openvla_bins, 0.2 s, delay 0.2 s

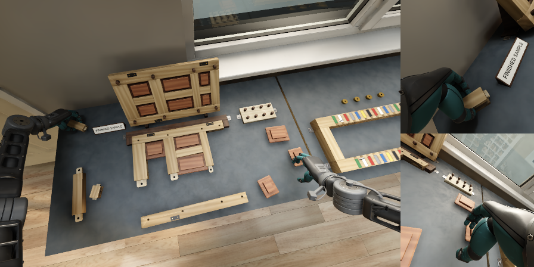R 399 149 696, 0 37 93, 0 -93 37, 55, tips 15 12 125, 24 82 126, 7 82 125, -10 40 66. L -604 -42 829, 0 34 94, -33 89 -32, 29, tips 15 -26 124, 24 -70 125, 6 -70 125, -10 -41 62. Base. Head 0 69. Camera 786, 0 -36 -93

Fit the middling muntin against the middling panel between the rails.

128 128 128 128 128 128 148 128 128 128 128 128 128 128 128 128 128 128 128 130 124 108 128 128 126 39 128 128 128 128 128 128 128 128 128 128 128 126 128 128 128 128 128
